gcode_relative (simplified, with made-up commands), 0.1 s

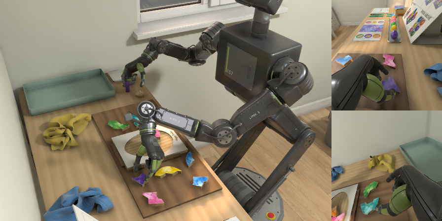R 397 -335 140, 44 66 -61, 83 -56 0, 41, tips 15 9 124, 15 85 125, 7 44 74, -10 40 66, -21 39 60. L 593 79 51, 54 12 -83, 21 -98 0, 25, tips 15 -19 125, 15 -74 126, 6 -43 74, -10 -40 66, -22 -39 60. Base. Camera 1010 867 953, -45 -68 -58, -84 55 0

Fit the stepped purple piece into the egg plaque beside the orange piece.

T1 G91 G1 X0.0 Y0.0 Z0.0 A0.0 B0.0 C0.0 S40.6
T2 G91 G1 X-0.2 Y-0.8 Z-2.0 A0.0 B0.0 C0.0 S24.4
